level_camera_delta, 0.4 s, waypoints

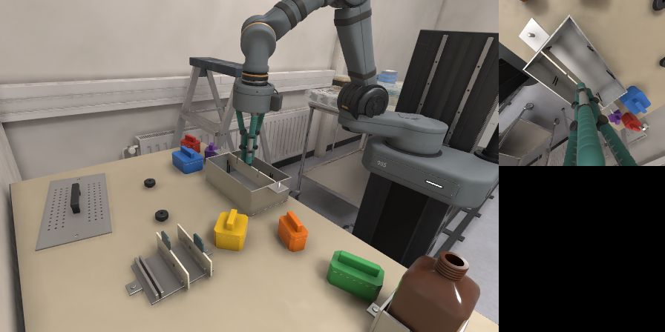R 18 309 669, -1 100 2, -78 1 -63, 7. Base. Camera 409, 3 45 89, 100 -7 0

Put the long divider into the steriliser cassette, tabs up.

R500511499500500500493 B500500500
